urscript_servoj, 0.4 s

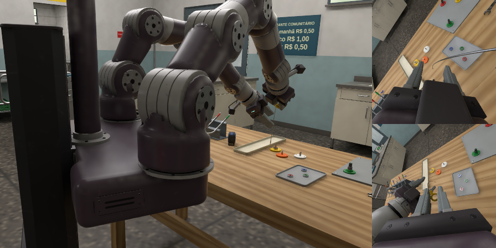R joints -31 47 6 76 114 10 91, 623 191 302, 61 55 -57, 35 -83 -43, 20. L joints 14 26 58 48 99 12 -157, 674 296 221, 77 -2 -64, -49 -66 -57, 52. Torso joints 796. Base. Camera -135 -644 482, 41 88 -24, 91 -42 2
servoj([-0.5424, 0.8222, 0.1030, 1.3292, 1.9890, 0.1720, 1.5931]) # right
rq_move(200) # right
servoj([0.2458, 0.4530, 1.0184, 0.8421, 1.7243, 0.2091, -2.7345]) # left
rq_move(113) # left
set_torso([0.796])
set_base([0.000, 0.000, 0.0000])

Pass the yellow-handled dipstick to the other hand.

servoj([-0.5426, 0.8283, 0.0954, 1.3375, 2.0146, 0.1749, 1.5672]) # right
rq_move(255) # right
servoj([0.2331, 0.6012, 0.9582, 0.7253, 1.6266, 0.1959, -2.6245]) # left
set_torso([0.798])
set_base([0.000, 0.000, 0.0004])
